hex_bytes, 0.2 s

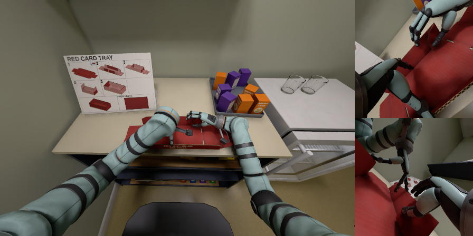R 65 447 357, -75 62 24, -59 -78 19, 40, tips 14 12 104, 18 65 105, 3 65 105. L -24 457 299, 0 100 -9, -2 -9 -100, 81, tips 14 32 88, 18 -90 104, 3 -136 75. Base. Head 1 42. Camera 505, 0 76 65, 100 0 0

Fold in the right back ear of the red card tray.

7D18597E78008008008637FE80C800800800800800800800800800800800800800000800800800800800800800800800800800800800800
